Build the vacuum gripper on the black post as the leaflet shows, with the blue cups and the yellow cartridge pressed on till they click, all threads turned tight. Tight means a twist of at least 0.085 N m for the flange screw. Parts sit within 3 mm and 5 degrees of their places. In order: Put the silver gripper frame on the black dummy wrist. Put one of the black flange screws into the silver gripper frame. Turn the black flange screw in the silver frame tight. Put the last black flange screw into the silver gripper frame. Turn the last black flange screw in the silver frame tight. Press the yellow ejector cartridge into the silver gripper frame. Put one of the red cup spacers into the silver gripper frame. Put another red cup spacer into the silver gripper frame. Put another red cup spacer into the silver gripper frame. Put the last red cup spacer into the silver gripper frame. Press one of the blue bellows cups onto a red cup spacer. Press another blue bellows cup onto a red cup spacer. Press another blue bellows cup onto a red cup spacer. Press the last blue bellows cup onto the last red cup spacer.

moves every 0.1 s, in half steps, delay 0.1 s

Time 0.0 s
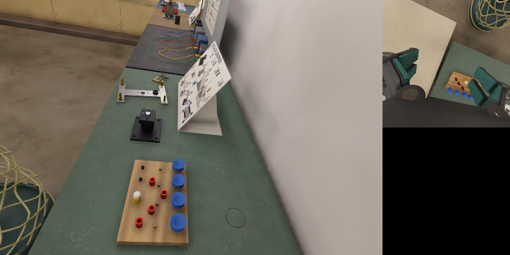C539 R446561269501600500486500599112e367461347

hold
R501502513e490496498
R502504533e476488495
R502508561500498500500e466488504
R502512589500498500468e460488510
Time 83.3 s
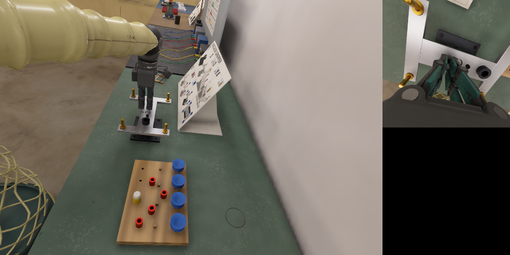C539 R475607410500600500509500400008e435524300

R500500506500554500500
R501500509498592499500e489470524
R502500511498608499500e487468527
R505500510498610499500e484464530
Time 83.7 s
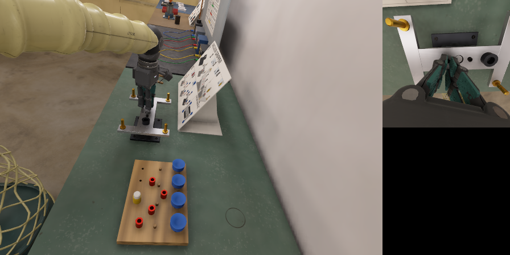C539 R475607411500600499463499407008e434520303

R507500509498610499500e481462533
R510500508498614499500e478460535
R511500504499614497500e478458536
R512500502497614497500e475458538
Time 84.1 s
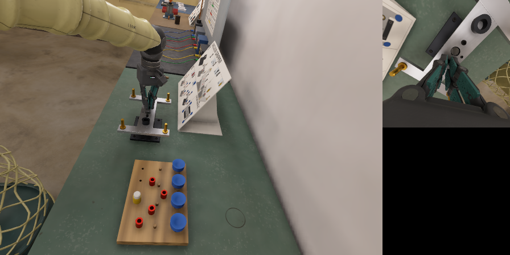C539 R477607413499600500406499466008e430513309

R513500501496616499500e474458539
R511500498498616499500e472456541
R511500494499618497500e466454543
R509500493496618499500e464456544
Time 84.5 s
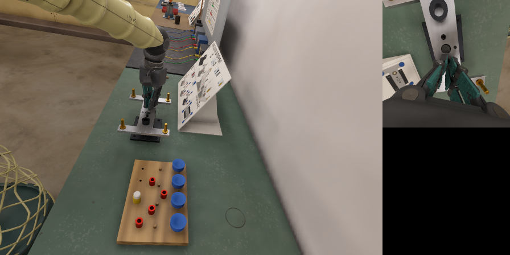C539 R479607413499600500413499550008e425504317

R508500490496620499500e462456548
R504500489496620499500e459454551
R502500488496620499500e456456554
R499500487496620499500e453458557
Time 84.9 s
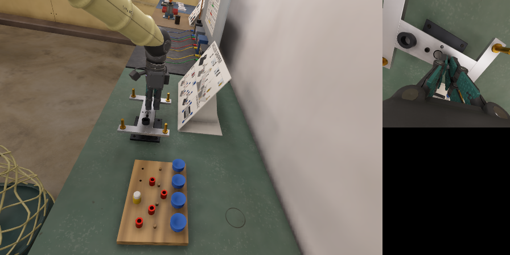C539 R481607411499600500486500599008e417495326

R496500488496620499500e451460561
R494500489496618499500e449464566
R495500492496588499500
R497500497498540499500
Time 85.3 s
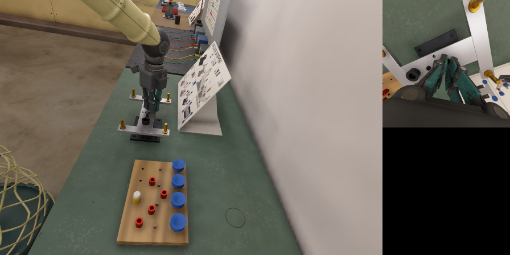C539 R480607408500600500567500575008e407486338

hold
hold
R500500500498500499510
R500500500498500499508
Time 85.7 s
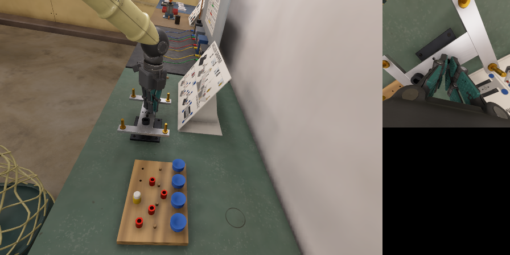C539 R480607408500600500573500568008e405485342

hold
hold
R500498500500488500500
R502500505501444503500
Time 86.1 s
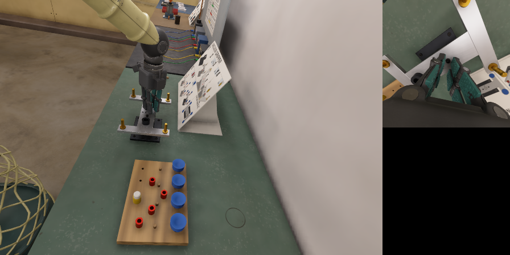C539 R480607408500600499573500569016e404485343

R505500510501402503500e545530444
R506502511502384501500e551538438
R502500511502382501500e548540441
R499498515502380501500e546542447
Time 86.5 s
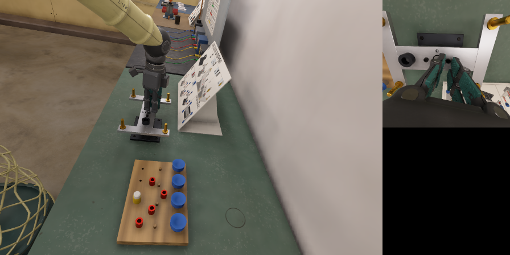C539 R481607410500600499510501599016e412490333

R497500514502380501500e542542452
R494502510502382501500e539544455
R490500509502380501500e536544456
R488500508500380500500e535544460
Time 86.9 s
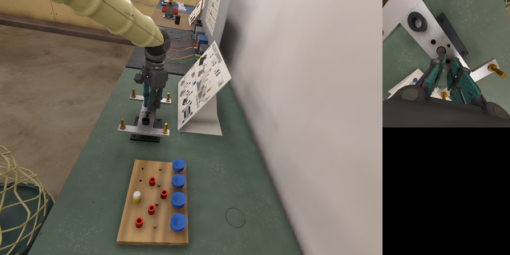C539 R480607412500600500428500570016e421499322

R487500506500380500500e532544461
R486502503501384503500e529542464
R487500499501386503500e524540464
R488500498502386501500e522540464
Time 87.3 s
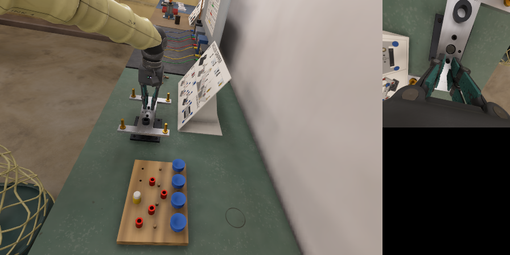C539 R478607413500600499401500488016e428508313

R487502495502386501500e522540465
R490500492502390501500e519538467
R493500491502390501500e518540469
R494500489499390502500e518540470
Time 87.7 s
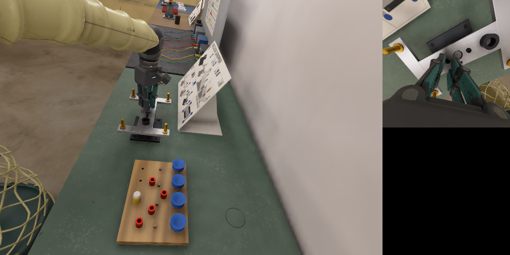C539 R475607412500600500443500418016e432517306

R498500489499392502500e516538474
R499500491502416501500e512528481
R500502496502458501500e504514489
R500498500500490500484
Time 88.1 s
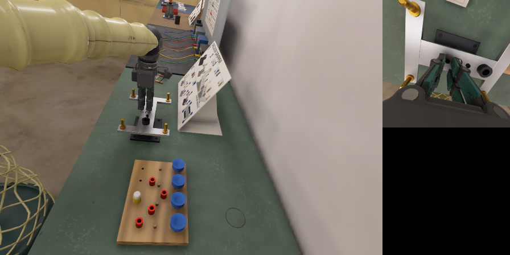C539 R475607410500600500508500400016e435524300

hold
hold
R500500500500500500500
R499500502500524500500
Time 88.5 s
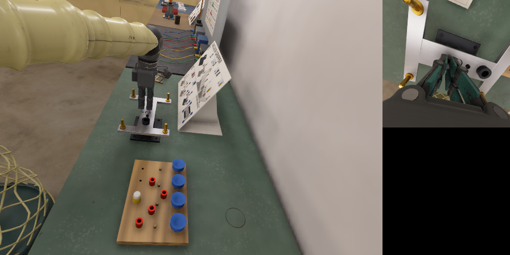C539 R475607410500600499509499400008e435524300

R500500506498564499500e492480514
R501500509498594499500
R503500510498606499500e486466527
R505500510499610497500e484464530
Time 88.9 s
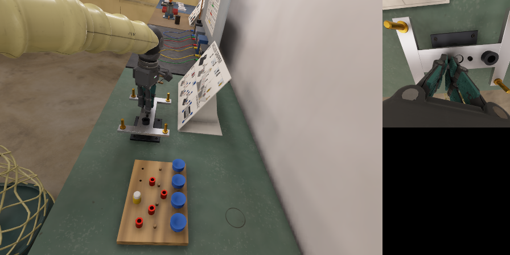C539 R475607412499600500459499409008e434521303

R507500509499612497500e482462531
R510500508498614499500e480460535
R511500504498614499500e478458536
R512500502496614499500e475458538
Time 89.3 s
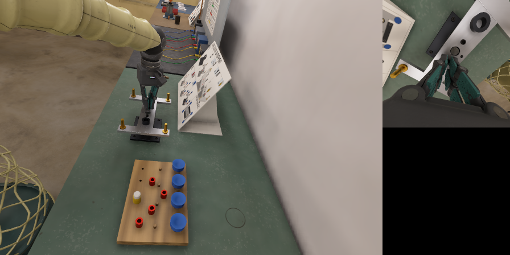C539 R477607413499600500405499469008e430513309

R511500498497614497500e472458539
R512500496497616497500e471456538
R511500494498616499500e470456540
R510500491498618499500e466456545
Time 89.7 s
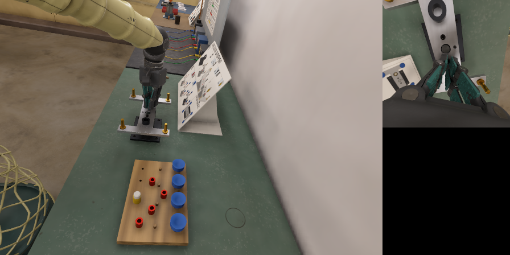C539 R480607413499600500415500553008e425504317

R508500490496618499500e463456546
R504500489496618499500e460456549
R502500488496620499500e456456554
R499500487496620499500e453458557
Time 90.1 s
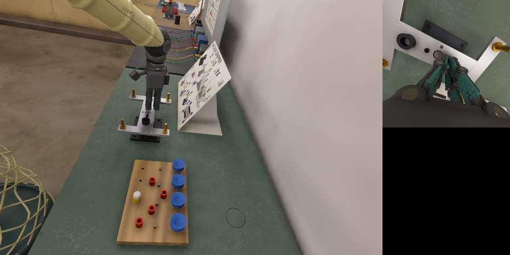C539 R481607410499600501488499599008e418495326

R496500488496620499500e450460562
R494500489496618499500e449462566
R494500493496582499500
R497500497498536499500
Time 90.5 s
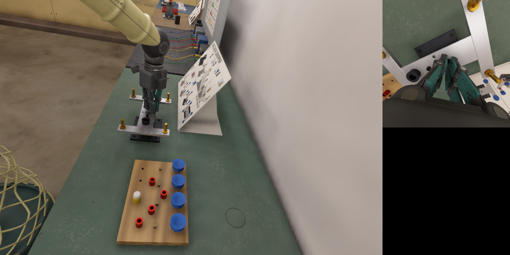C539 R480607408500600500568500574008e408487338

hold
hold
R500500500497498501510
R500500500497498501508
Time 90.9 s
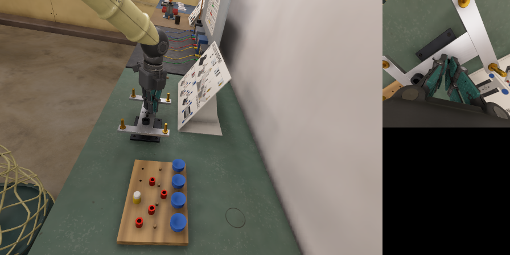C539 R480607408500600500573500568008e405485341

R500500500500500500500
hold
R500498500500484500500
R502500505500440500500
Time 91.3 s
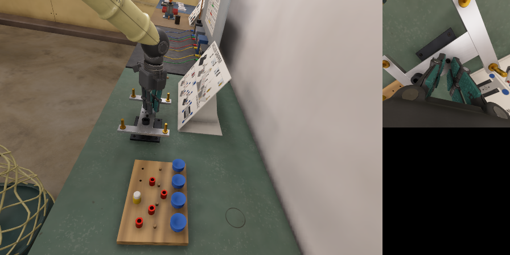C539 R480607408500600499572501569016e405485341

R505502510502400501500e545532444
R506500513502382501500e552540436
R504500512502380501500e549542444
R499500515502380501500e545542451
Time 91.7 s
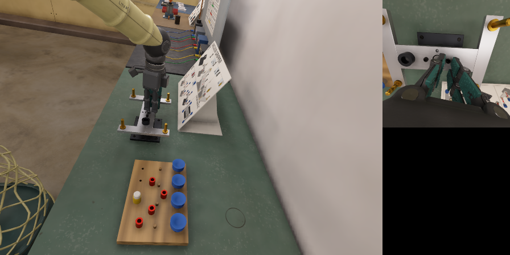C539 R481607410500600499507501600016e413491332

R495500513500382500500e541544454
R494500510500382500500e538544457
R490500509501382503500e535544458
R488500508501380503500e533544459
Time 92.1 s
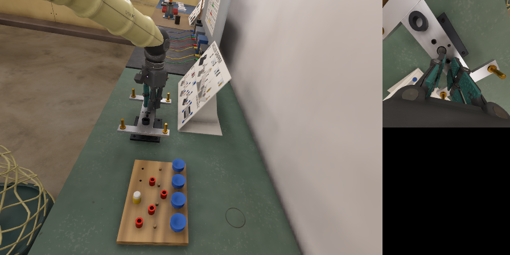C539 R480607412500600499427501568016e422500321

R487502506502380501500e530544460
R487502501502384501500e527542463
R485500499502386501500e524540464
R486500497502384501500e524540466
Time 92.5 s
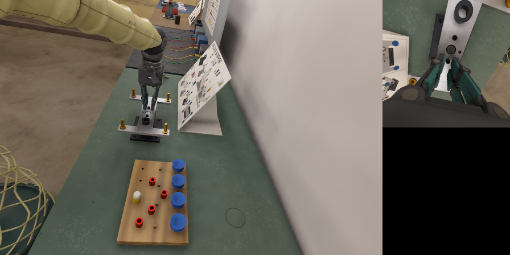C539 R477607413500600499401500486016e428509313

R490500494502386501500e521540467
R490500492499390502500e520540469
R493500491499390502500e518540470
R495500492502392501500e516538470
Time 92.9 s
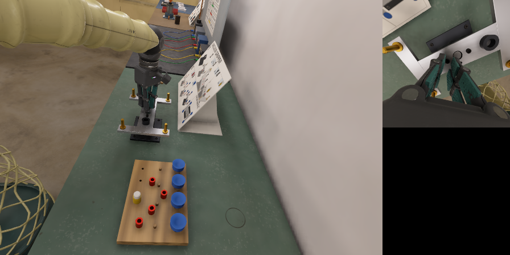C539 R475607412500600499445499417016e433518305

R495502490502396501500e515538472
R499500491502420501500
R500502496499460502500
R500500500500490500484
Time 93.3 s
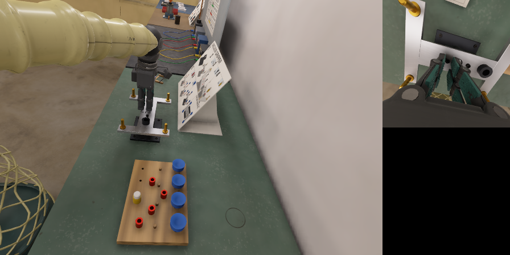C539 R475607410500600500507500400016e435525300

hold
hold
hold
R499500502497524501500
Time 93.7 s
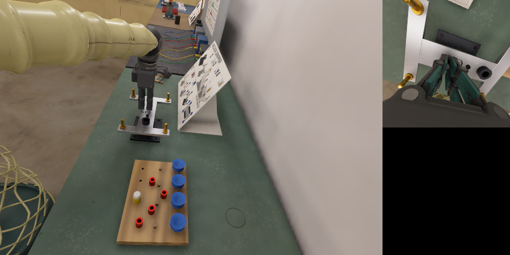C539 R475607410500600500509500400008e436525299

R500500506498566499500e492478516
R500500511498594499500
R503500510498606499500e486466527
R505500510498610499500e485466528
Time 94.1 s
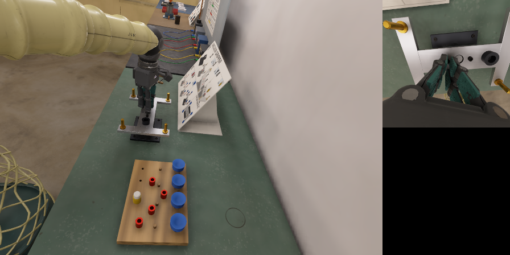C539 R475607412500600499459499409008e434521303

R507500509498610499500e482462530
R509500505499610497500e479458533
R511500504499610497500e477460532
R512500502498612499500e476460534
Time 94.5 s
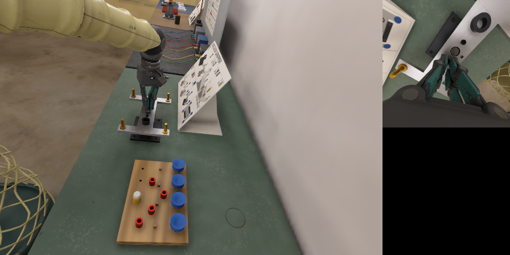C539 R477607413500600500405500468008e431513309

R511500500498614499500e475458538
R511500498496614499500e473458537
R510500495496614499500e470458540
R509500493496618499500e465454542
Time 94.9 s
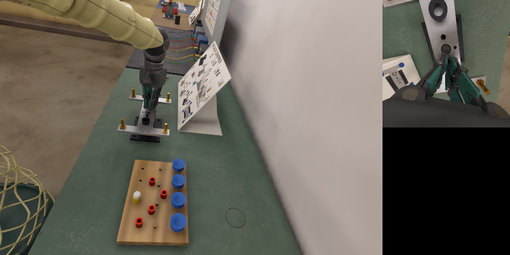C539 R480607413499600500414499551008e426505316

R508500490497620497500e462454543
R504500489497618497500e459454546
R502500488496618499500e457456550
R499500487498620499500e455456556
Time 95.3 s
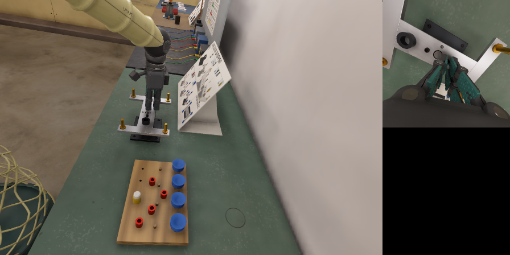C539 R481607411500600500485500599008e418496325

R496498488496620499500e452458559
R494498489496618499500
R495498492498588499500
R497498497498540499500
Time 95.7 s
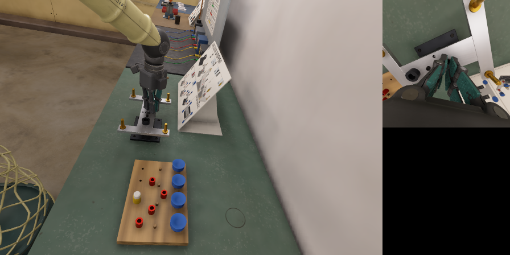C539 R480607408500600500566500575008e409487337

hold
hold
R500498500500500500510
R500498500500500500508
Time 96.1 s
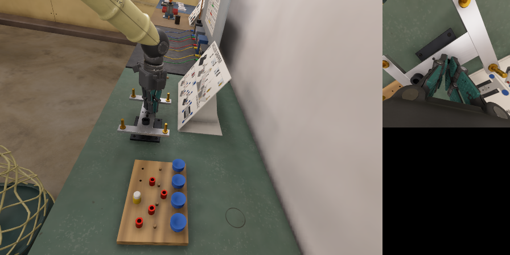C539 R480607408500600499573500568008e406486340

R498500499
hold
R499500502500488500500
R504500506500446500500
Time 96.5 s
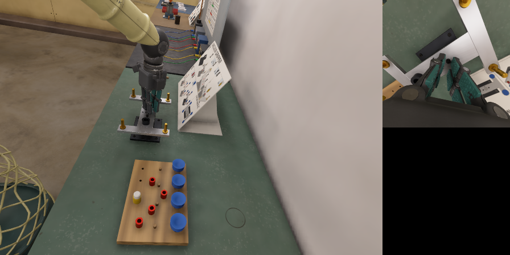C539 R480607408500600499572500569016e406485340

R507500509500402500500e543532448
R506500511502384501500e551540438
R502502511501380503500e550544442
R497500514502380501500e545544449
